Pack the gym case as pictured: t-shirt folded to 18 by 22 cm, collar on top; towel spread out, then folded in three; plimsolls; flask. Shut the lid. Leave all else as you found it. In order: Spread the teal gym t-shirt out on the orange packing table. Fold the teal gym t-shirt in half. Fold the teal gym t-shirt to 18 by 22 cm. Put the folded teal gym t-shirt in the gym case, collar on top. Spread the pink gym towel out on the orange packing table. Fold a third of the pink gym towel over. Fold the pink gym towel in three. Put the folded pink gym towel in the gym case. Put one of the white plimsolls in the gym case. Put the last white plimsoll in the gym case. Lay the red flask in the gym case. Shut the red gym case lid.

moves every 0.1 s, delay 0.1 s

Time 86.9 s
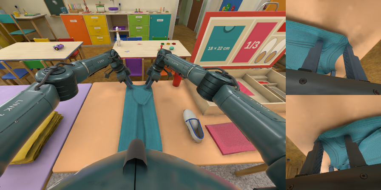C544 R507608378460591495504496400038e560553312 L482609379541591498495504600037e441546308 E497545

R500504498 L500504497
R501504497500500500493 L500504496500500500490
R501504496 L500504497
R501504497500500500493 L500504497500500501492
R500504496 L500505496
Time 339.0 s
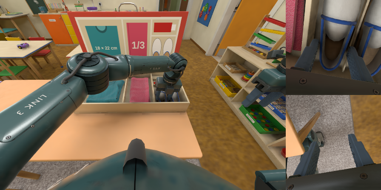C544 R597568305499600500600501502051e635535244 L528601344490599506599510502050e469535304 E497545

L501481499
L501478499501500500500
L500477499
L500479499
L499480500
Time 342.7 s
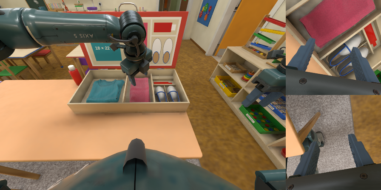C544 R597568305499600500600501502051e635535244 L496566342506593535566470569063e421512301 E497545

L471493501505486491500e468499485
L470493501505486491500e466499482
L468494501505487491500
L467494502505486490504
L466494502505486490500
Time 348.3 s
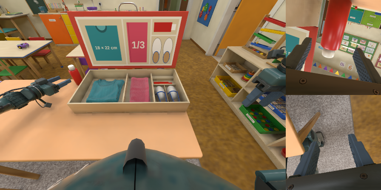C544 R597568305499600500600501502051e635535244 L388588372535517592407500536074e370551252 E497545

L502501506
L502501505
L502501505
L502501505500501501500
L502501505
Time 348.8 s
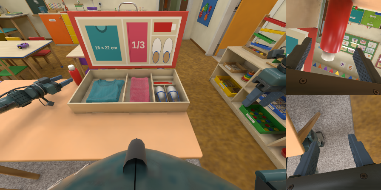C544 R597568305499600500600501502051e635535244 L389589375535517592407500536074e371553255 E497545

L502500505500500500500
L502501505
L502501505
L502501505
L502501506
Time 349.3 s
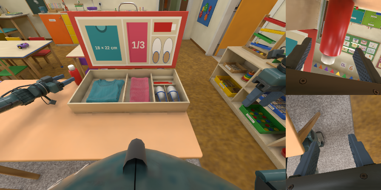C544 R597568305499600500600501502051e635535244 L390589378536517592407500536074e372553258 E497545

L502501506
L502501505
L502501505500500500497
L502501505
L502500505
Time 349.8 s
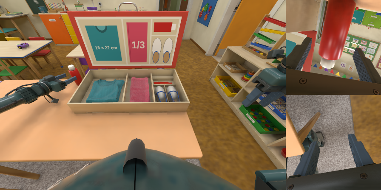C544 R597568305499600500600501502051e635535244 L391590381536517592407500536073e374554261 E497545

L502501505
L502501506
L502501506
L502501505
L502501505
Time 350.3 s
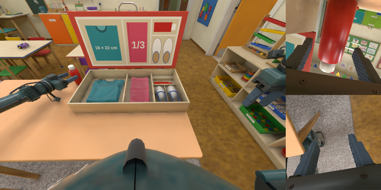C544 R597568305499600500600501502051e635535244 L392590384536517592407500536071e375555263 E497545

L502501505
L502501505
L502501505
L502501506
L502501506
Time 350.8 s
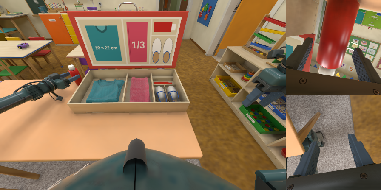C544 R597568305499600500600501502051e635535244 L393591387536517592407500536071e377556266 E497545

L502501505
L502501505
L502501505
L502501504
L502501503
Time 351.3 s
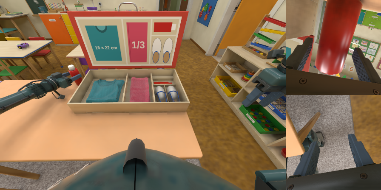C544 R597568305499600500600501502051e635535244 L394592390536517592407500536071e379556269 E497545

L501500502
hold
hold
L500500500500500500493
hold
L500500500500500500493
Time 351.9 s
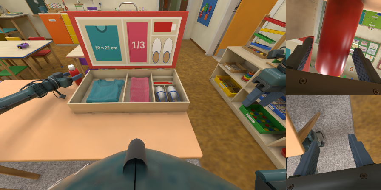C544 R597568305499600500600501502051e635535244 L395592391536517592407500536070e379557270 E497545

L500500500500500500493
hold
L500500500500500500493
hold
L500500500500500500493
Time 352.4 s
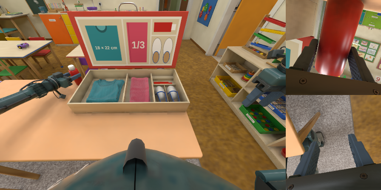C544 R597568305499600500600501502051e635535244 L395592391536517592407500536050e379557270 E497545

hold
L500500500500500500493
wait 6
L499496499
L498491498
L498488498e496489497
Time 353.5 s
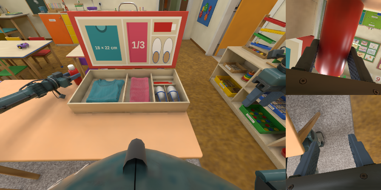C544 R597568305499600500600501502051e635535244 L395591390536517592407500536049e379556270 E497545

L499488497
L498487497
L498487496
L499486496
L500485496499500501500
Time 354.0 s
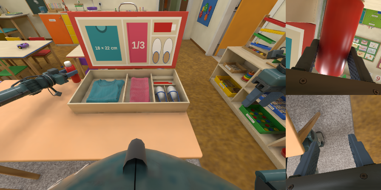C544 R597568305499600500600501502051e635535244 L394584389536517592407500536049e377552267 E497545

L501481495497501503500
L501479493496502504500
L502478491496503505500
L502477490495503505500
L502477490494503506500
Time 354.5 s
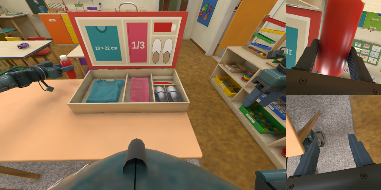C544 R597568305499600500600501502051e635535244 L395574385537525589408496539049e373541264 E497545

L502478490494503506500
L504483490493503507500
L505489490492504507500
L508493491492504508500e504476500
L512495491491504509500e505478501
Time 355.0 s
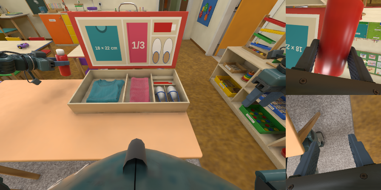C544 R597568305499600500600501502051e635535244 L396565379538541583412490546049e373525261 E497545

L517496491491505509500e507478503
L521496491490505509500e509477505
L525497492490505510500e511477507
L528497492490505510500e512479510
L530498493490505510500e513481511
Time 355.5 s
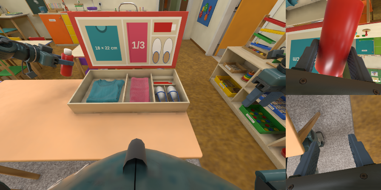C544 R597568305499600500600501502051e635535244 L407563375536561570419484556049e377513263 E497545

L532499493489505510500e514484513
L532500493489505510500e515487515
L532500493490505509500e515490516
L529501494491505509500e516492516
L527502494490505509500e517494518
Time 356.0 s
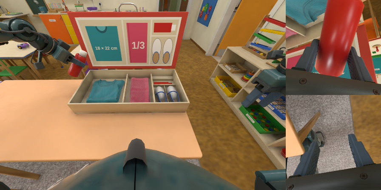C544 R597569305499600500600501502051e635535243 L424563371529579554427481566049e385505271 E497545

L526502495490505509500e517496518
L525503495491505509500e517498519
L524504495492504508500e517499518
L523505495492504508500e517501518
L522505496492504508500e518502518
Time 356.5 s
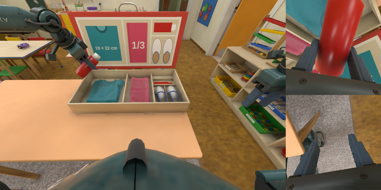C544 R597568305499600500600501502051e635535244 L438565368518591537436482575049e394503280 E497545

L521505497493504507500e519501517
L520505497493503506500
L518505497494503506500
L517505498494503506500
L516505498495503505500
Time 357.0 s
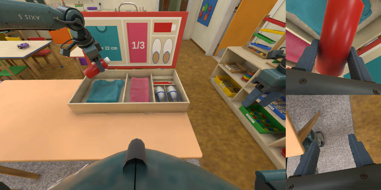C544 R597568305499600500600501502051e635535244 L448568366508597524444484581049e405503289 E497545

L515505498495502505500
L514505498495502505500
L513504499496502504500
L511503499497502503500
L510503499497502503500
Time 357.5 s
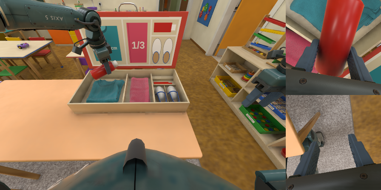C544 R597568305499600500600501502051e635535244 L456570366500599515448487585049e415503295 E497545

L510504499497502503500
L510504499497502503500
L509503499497501503500
hold
hold
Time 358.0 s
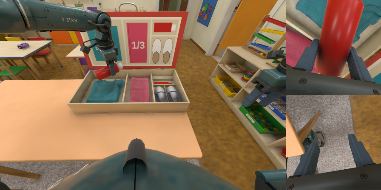C544 R597568305499600500600501502051e635535244 L461572365495599510451489587049e422504298 E497545

hold
L500500500
B500500499
B500500492
B500500479
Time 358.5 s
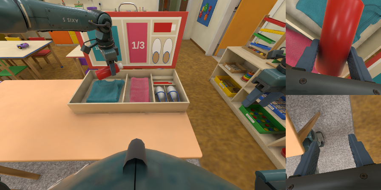C544 R597568305499600500600501502051e635535244 L461572365495599510451489587049e423504298 E497545

B500500463
B500500450
B500500439
B500500432
B500500429
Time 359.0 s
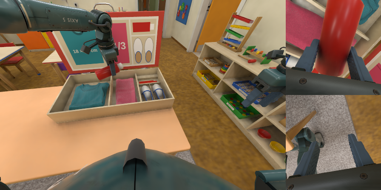C544 R597568305499600500600501502051e635535247 L461572365495599509451489587049e421504296 E497545

B500500430
B500500432
B500500439
B500500449
B500500462
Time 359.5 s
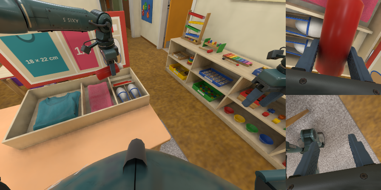C544 R597568305499600500600501502051e635535246 L461572365495599509451489587049e421504297 E497545

B500500476
hold
hold
B500500500
L500500502
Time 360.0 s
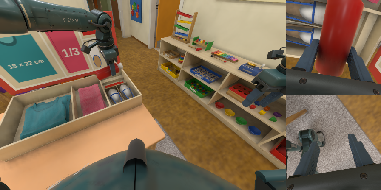C544 R597568305499600500600501502051e635535243 L461572365495599510451489587049e423504298 E497545

L500500504
L499501506
L498502508
L497503511
L496504514
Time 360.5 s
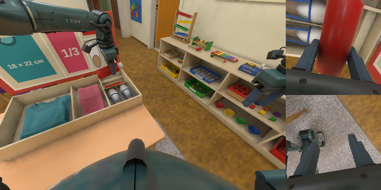C544 R597568305499600500600501502051e635535244 L460573368495599509451489587049e424506299 E497545

L496506516
L496508518
L495511518
L495513518500501500500
L495514516
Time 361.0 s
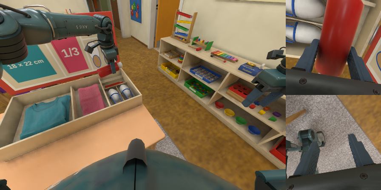C544 R597568305499600500600501502051e635535244 L458577377495599509451490587049e430513303 E497545

L496515513
L496516510
L497518509
L498517507
L498515505
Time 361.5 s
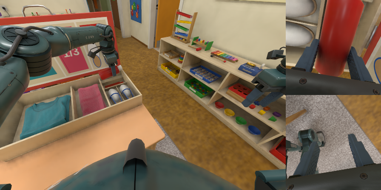C544 R597568305499600500600501502051e635535244 L456586383495599509452490587049e436523307 E497545

L499512503
L500509501
L499506501
L499504501
L500502500
